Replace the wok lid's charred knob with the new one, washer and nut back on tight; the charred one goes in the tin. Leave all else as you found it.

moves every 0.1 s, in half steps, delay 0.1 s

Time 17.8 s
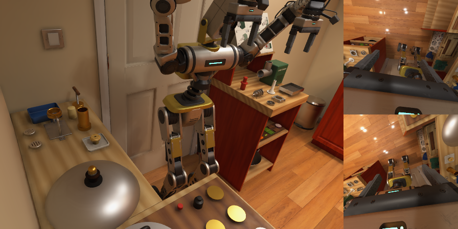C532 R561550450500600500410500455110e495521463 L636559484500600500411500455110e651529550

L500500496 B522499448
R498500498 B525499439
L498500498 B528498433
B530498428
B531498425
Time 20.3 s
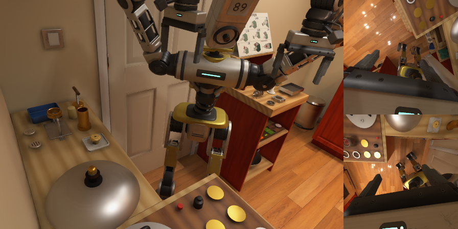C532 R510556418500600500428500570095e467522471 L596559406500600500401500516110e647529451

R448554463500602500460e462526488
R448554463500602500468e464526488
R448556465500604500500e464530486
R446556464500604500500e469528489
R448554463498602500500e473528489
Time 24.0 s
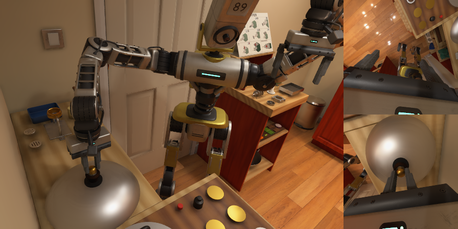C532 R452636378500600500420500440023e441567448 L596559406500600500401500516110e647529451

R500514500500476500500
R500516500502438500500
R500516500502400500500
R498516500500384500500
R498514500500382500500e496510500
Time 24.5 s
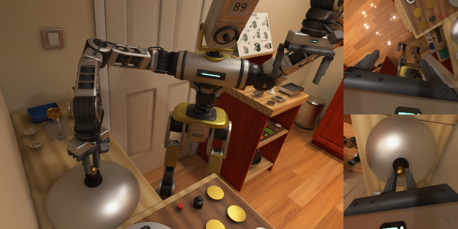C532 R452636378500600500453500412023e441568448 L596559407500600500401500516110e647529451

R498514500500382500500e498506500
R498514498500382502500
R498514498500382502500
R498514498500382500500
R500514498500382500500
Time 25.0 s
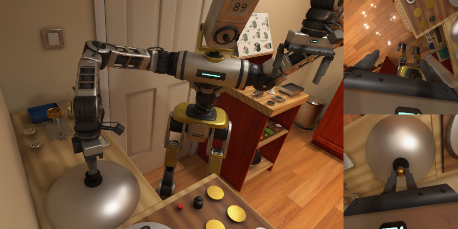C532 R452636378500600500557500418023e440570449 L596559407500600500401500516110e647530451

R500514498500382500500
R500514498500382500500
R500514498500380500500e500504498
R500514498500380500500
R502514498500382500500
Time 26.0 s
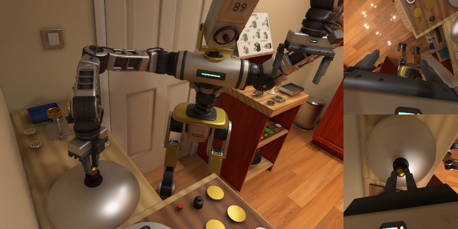C532 R452636378500600500533500594023e439575449 L596559407500600500401500516110e647529451

R502514500500382500500e500502498
R502514500502382500500
R502514500502382500500
R502514500502380500500
R502514500502388500500
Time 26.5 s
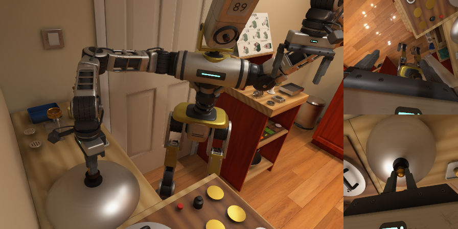C532 R452636378500600499431500572023e438576449 L596559407500600500401500516110e647529451

R502514500502430500500
hold
hold
R502514500502498500500
hold
R500502498500500500500
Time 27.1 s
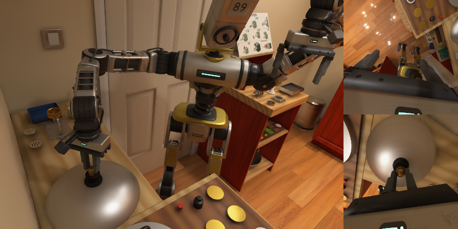C532 R452636378500600500404500527023e438577449 L596559407500600500401500516110e647529451

hold
hold
hold
R500500500
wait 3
R500500500500500500510
hold
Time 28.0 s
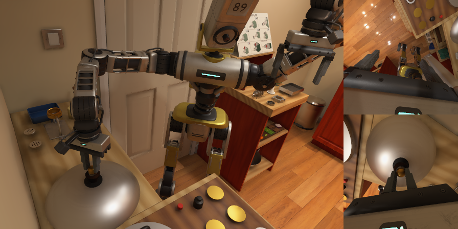C532 R452636378500600500404500528023e438577449 L596559406500600500401500516110e647529451

hold
R500504500500530500500
R502510500500578500500
R502510502500608500500
R500504502500616500500
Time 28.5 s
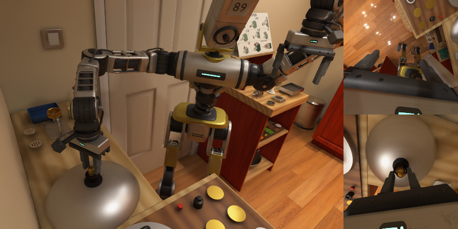C532 R452637378500600500415500553033e438577449 L596559406500600500401500516110e647529451

R498498500500618500500
R500498500500620498500e502488500
R502500500500618498500
R500498500500618500500
R500500500500618500500
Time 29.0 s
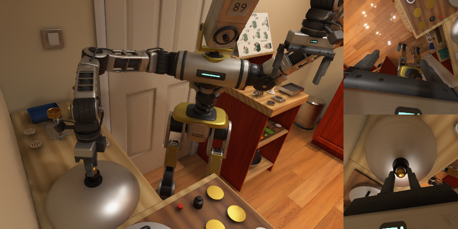C532 R452637378500600500509500600033e439575449 L596560406500600500401500516110e647529451

R500500500500618500500
R500500500500618500500
R500500500500620500500e502492500
R500500500500620500500
R500500500500618500500
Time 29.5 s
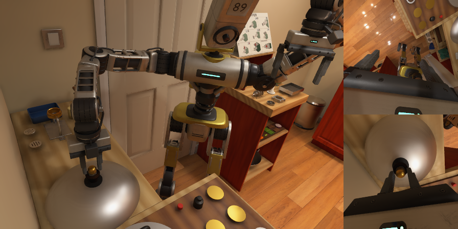C532 R452637378500600500594500535033e439574449 L596559406500600500401500516110e647529451

R500500500500618500500e502490502
R500500500500618500500
R500500500500618500500
R500500500500618500500
R500500500500618500500
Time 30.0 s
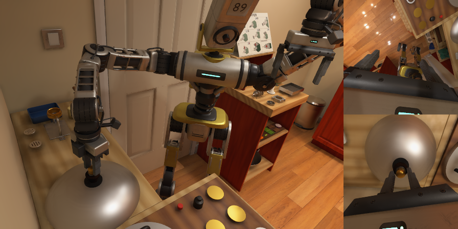C532 R452637378500600500573500431033e439573449 L596559406500600500401500516110e647530451

R500500500500618500500e506484497
R500500500500618500500
R500500500500618500500
R500500500500618500500
R500500500500618500500
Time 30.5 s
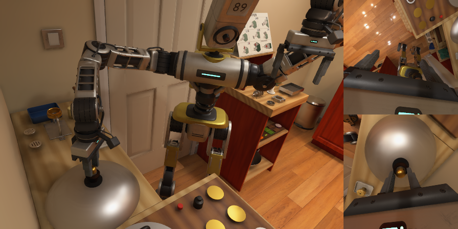C532 R452637378500600500471500404033e440570448 L596559406500600500401500516110e647529451

R500500500500588500500
R500500500500540500467
hold
hold
hold
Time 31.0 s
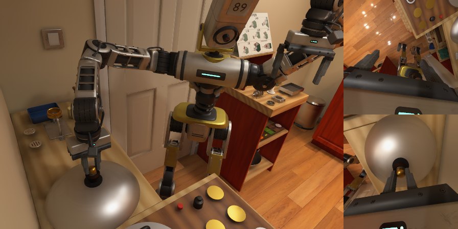C532 R452637378499600500420500440024e441569448 L596560406500600500401500516110e647529451

hold
R500500500500468498500
R500502500500420500500
R500502500500392500500
R500504500500384500500e498506500
R500504500500382500500
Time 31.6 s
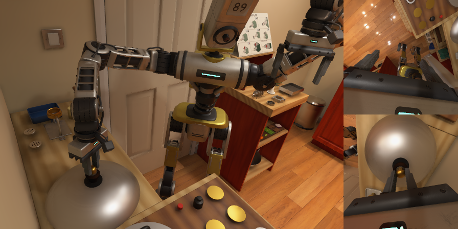C532 R452637378500600500469500405024e440570448 L596559406500600500401500516110e647529451

R500504500500382500500
R500506500500382500500
R500506500500380500500
R500506500500380500500
R500506500500382500500e500504498
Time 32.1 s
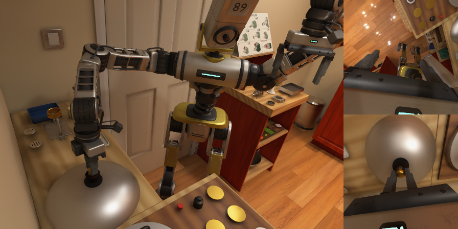C532 R452637378500600500572500431024e439573449 L596559406500600500401500516110e647529451

R500506500500382500500
R500506500500382500500
R500506500500382500500
R500506500500380500500
R500506500500380500500
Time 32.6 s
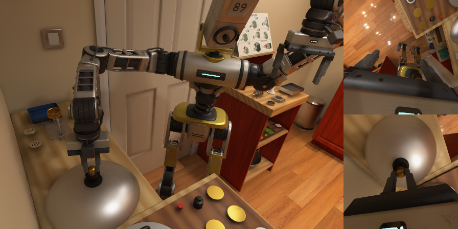C532 R452637378500600500594500534024e439574449 L596559406500600500401500516110e647530451

R500506500500382500500e500502500
R500506500500382500500
R500506500500382500500
R500506500500382500500
R500506500500382500500
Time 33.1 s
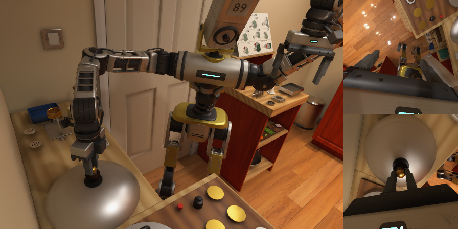C532 R452637378500600500511500599024e439576449 L596559406500600500401500516110e647530451

R500506500500382500500
R502506500500380500500e498500504
R500506500500380500500
R500506500500382500500
R500506500500414500500
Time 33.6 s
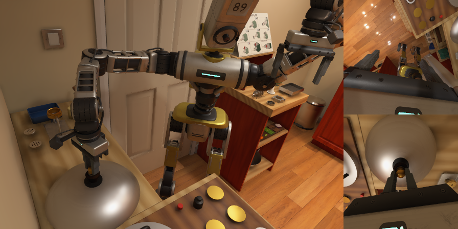C532 R452637378500600500415500553024e438577449 L596559406500600500401500516110e647529451

R500506500500460500500
hold
hold
R500500500500500500500
hold
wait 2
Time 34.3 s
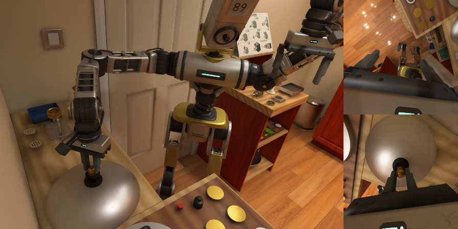C532 R452637378500600500404500526024e438577449 L596560406500600500401500516110e647529451

R500500500500502500510
R500500500500500500509
R500500500500500500500
hold
R500502500500506500500
R500502500500546500500
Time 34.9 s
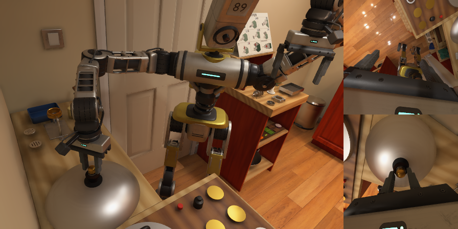C532 R452637378500600500404500527033e438577449 L596559406500600500401500516110e647529451

R500504500500590500500
R502502500500612498500
R502500500500618498500
R500498500500620500500e502490500
R498498500500618500500
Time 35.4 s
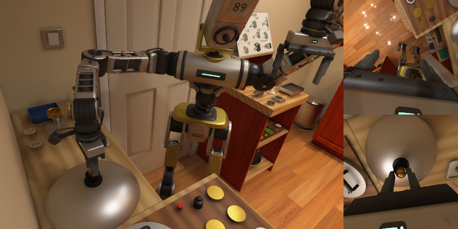C532 R452637378500600500451500587033e438578449 L596559406500600500401500516110e647529451

R500498500500618500500
R500498500500618500500
R500498500500618500500
R500500500500618500500e502490500
R500500500500618500500
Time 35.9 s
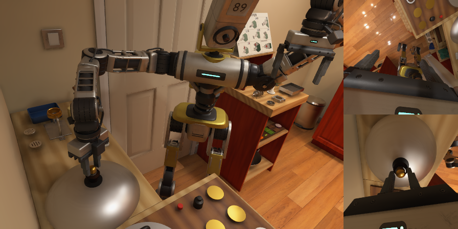C532 R452637378500600500557500582033e438576449 L596559406500600500401500516110e647530451

R500500500500620500500
R500500500500620500500
R500500500500618500500
R500500500500618500500e504488498
R500500500500618500500
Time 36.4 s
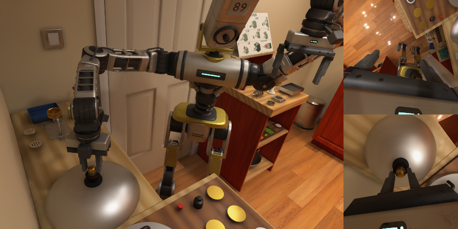C532 R452637378500600500599500485033e439574449 L596560406500600500401500516110e647529451

R500500500500618500500
R500502500500618500500
R500500500500618500500
R500500500500618500500
R500500500500618500500
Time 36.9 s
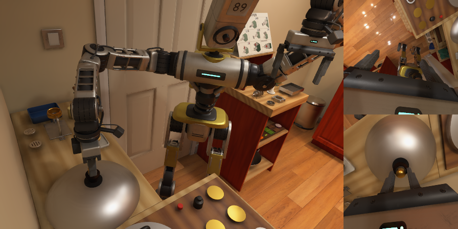C532 R452637378500600500530500405033e439572449 L596559406500600500401500516110e647529451

R500500500502618500500e506486499
R502500500502618500500
R500500500500614500500
R500500500500574500500
R498498500500528500467
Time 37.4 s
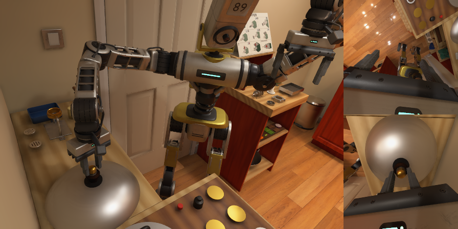C532 R452637378500600500428500430033e440570448 L596560406500600500401500516110e647529451

R500500500
hold
hold
R500500500500494500500
R500502500500454500500
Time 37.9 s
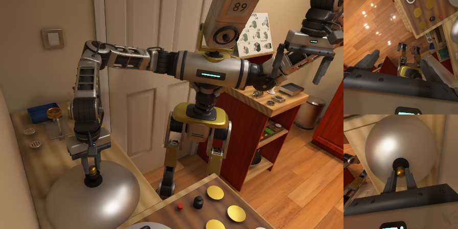C532 R452637378500600500420500440023e440570448 L596559406500600500401500516110e647529451

R500502500500408500500
R500504500500386500500
R500504500500382500500
R500504500500382500500e498504502
R500506500500382500500
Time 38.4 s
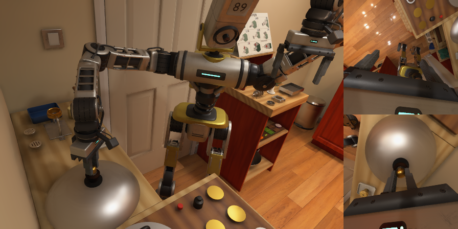C532 R452637378500600500487500401023e440572448 L596559406500600500401500516110e647529451

R500506500500382500500
R500506498500382500500
R500506498500382500500
R500506498500382500500
R500506498500380500500e500502500
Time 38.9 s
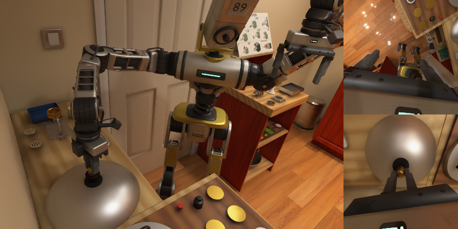C532 R452637378500600500583500444023e439574449 L596559407500600500401500516110e647530451

R500506498500380500500
R500506498500382500500
R500506498500382500500
R502506498500380500500
R502506498500380500500
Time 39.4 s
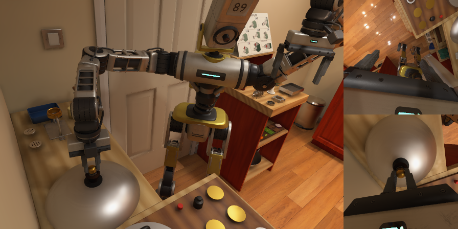C532 R452637378500600500587500550023e439575449 L596559406500600500401500516110e647530451

R502506498500382500500e500502500
R502506500500382500500
R502506500500382500500
R502506500500382500500
R502506500500380500500
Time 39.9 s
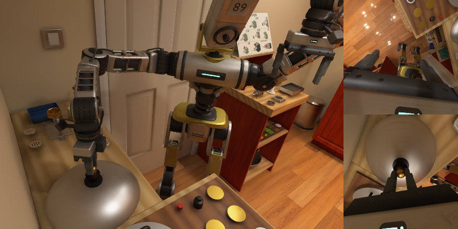C532 R452637378500600500493500600023e438576449 L596559406500600500401500516110e647529451

R502506500500380500500
R502506500500382500500e500502500
R502506500500388500500
R502508500502426500500
R500508500502472500500
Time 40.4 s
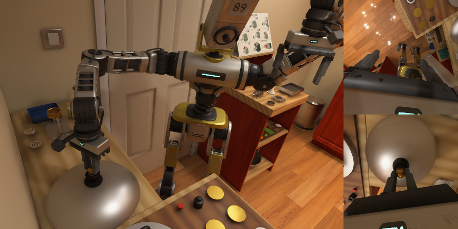C532 R452637378500600500408500539023e438578449 L596560406500600500401500516110e647530451

R500508500500494500500
hold
hold
R500500500500500500500
hold
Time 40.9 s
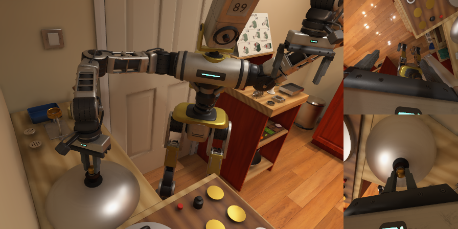C532 R452637378500600500404500526023e438578449 L596559406500600500401500516110e647530451

hold
hold
R500502498500500500510
hold
hold
hold
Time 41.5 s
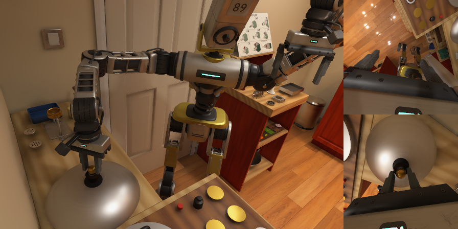C532 R452637378500600500403500526033e438578449 L596559406500600500401500516110e647530451

R500498502500502500500
R500500502500538500500
R500502502500586500500
R500504500500610500500
R500500500500616500500
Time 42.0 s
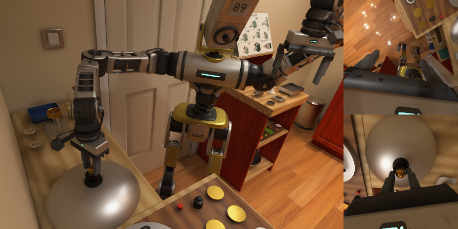C532 R452637378500600500422500563033e438578449 L596559406500600500401500516110e647530451

R500498500500618500500e502492500
R500498500500618498500
R500498500500618498500
R500498500500620500500
R500500500500620500500e502488500
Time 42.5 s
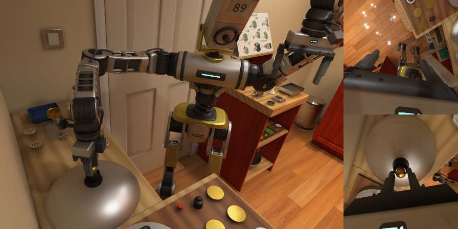C532 R452637378500600500522500598033e438577449 L596559406500600500401500516110e647530451

R500500500500618500500
R500500500500618500500
R500500500500618500500
R500500500500618500500
R500500500500618500500
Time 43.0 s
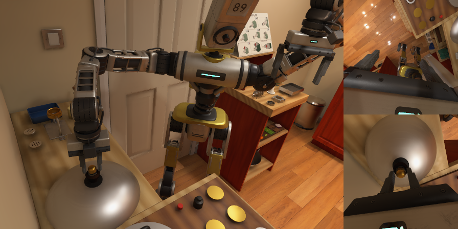C532 R452637378500600500597500523033e439575449 L596560406500600500401500516110e647530451

R500500500500618500500
R500500500500618500500e504488498
R500500500500618500500
R500500500500618500500
R502502500500618500500
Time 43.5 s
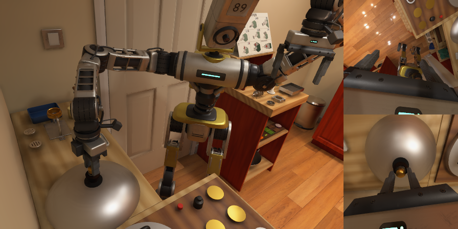C532 R452637378500600500563500423033e439573449 L596560406500600500401500516110e647530451

R500500500500618500500
R500500500500618500500
R500500500500620500500e504490498
R500500500500620500500
R500498500500616500500
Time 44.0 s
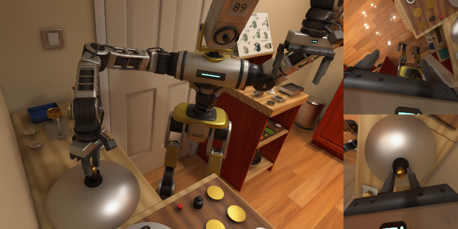C532 R452637378500600500458500409033e440572449 L596559406500600500401500516110e647530451

R500500500500582500500
R500500500500536500467
hold
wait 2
R500500500500498500500
R500500500500464500500
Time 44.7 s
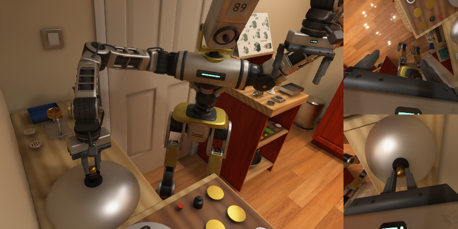C532 R452637378500600500420500440024e440571448 L596560406500600500401500516110e647530451

R500502500500416500500e500500500
R500502500500390500500
R500504500500382500500
R500504500500382500500
R500504500500382500500
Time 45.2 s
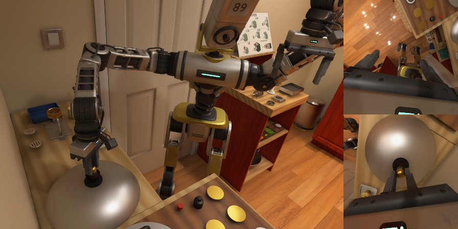C532 R452637378500600500482500402024e440572449 L596559406500600500401500516110e647530451

R500506500500380500500
R500506500500380500500
R500506500500382500500e500504498
R500506500500382500500
R500506500500382500500
